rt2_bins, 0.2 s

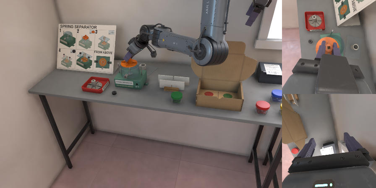R 304 -57 336, 28 19 -94, 89 -43 18, 94. L 328 562 182, 42 52 -74, 78 -62 0, 24. Base. Camera -763 559 697, 82 -4 -57, -9 -99 -7

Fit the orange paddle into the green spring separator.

0 128 128 128 128 128 128 0 150 127 119 128 128 128 215 128 128 128
